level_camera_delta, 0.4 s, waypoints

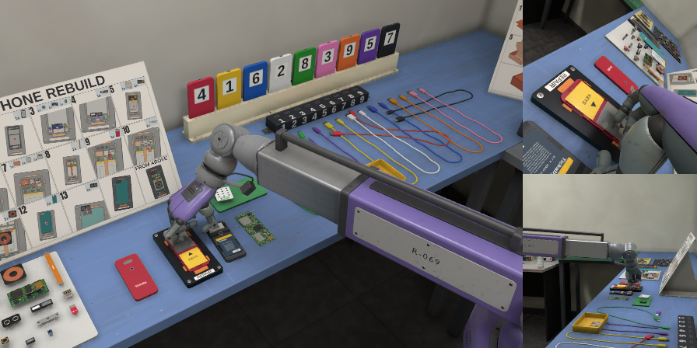R -118 837 806, 2 100 2, -83 3 -56, 21, tips 16 19 106, 17 75 103, 6 36 86, -9 32 78, -18 32 70. Base. Camera 851, 2 63 78, 100 -3 0

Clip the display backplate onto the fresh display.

R502516499500500499501t500500500i499502502m500500500r500500500l500500501 B500500500
